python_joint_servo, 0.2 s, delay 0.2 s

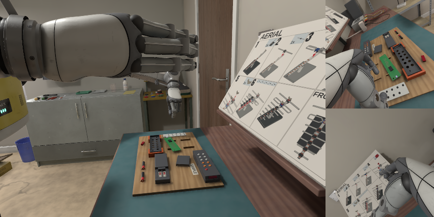R joints 6 46 38 138 -121 67 -84, 504 -325 425, 67 73 -14, 74 -68 1, 104, tips 9 -10 133, 25 112 135, 7 113 135, -11 113 131. L joints 72 52 -90 46 -37 78 84, 691 288 119, -12 0 -99, 4 100 0, 31, tips 14 -18 124, 16 -83 125, 6 -47 81, -10 -43 71. Torso joints 846. Base. Camera 448 -627 410, 21 95 -25, 97 -23 -6
right.servo_j([0.108, 0.804, 0.668, 2.409, -2.114, 1.178, -1.467])
right.gripper.move(0.104)
right.move_thumb(0.009, -0.010, 0.133)
right.move_index(0.025, 0.112, 0.135)
right.move_middle(0.007, 0.113, 0.135)
right.move_ring(-0.011, 0.113, 0.131)
left.servo_j([1.261, 0.904, -1.566, 0.795, -0.649, 1.353, 1.473])
left.gripper.move(0.031)
left.move_thumb(0.014, -0.018, 0.124)
left.move_index(0.016, -0.083, 0.125)
left.move_middle(0.006, -0.047, 0.081)
left.move_ring(-0.010, -0.043, 0.071)
torso.move(0.846)
base.move(0.000, 0.000, 0.000)

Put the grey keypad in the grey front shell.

right.servo_j([0.107, 0.804, 0.669, 2.409, -2.113, 1.178, -1.468])
left.servo_j([1.241, 0.836, -1.581, 0.708, -0.656, 1.403, 1.372])
left.gripper.move(0.029)
left.move_thumb(0.014, -0.019, 0.123)
left.move_index(0.016, -0.081, 0.123)
left.move_middle(0.006, -0.047, 0.080)
left.move_ring(-0.010, -0.044, 0.071)
